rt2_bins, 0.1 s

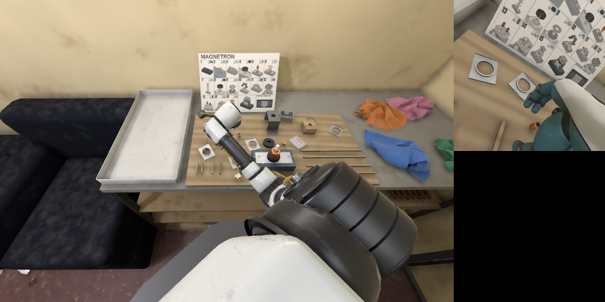R 463 -419 87, 0 -1 -100, 65 -76 1, 51, tips 15 14 124, 24 79 125, 6 80 125, -10 40 66, -21 39 59. Base. Head -41 53. Camera 48 -53 677, 45 -39 -80, -65 -76 0

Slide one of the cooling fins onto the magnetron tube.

0 131 125 127 128 128 125 115 128 126 128 128 131 128 128 131 128 128 128 128 128 128 128 128 128 128 128 128
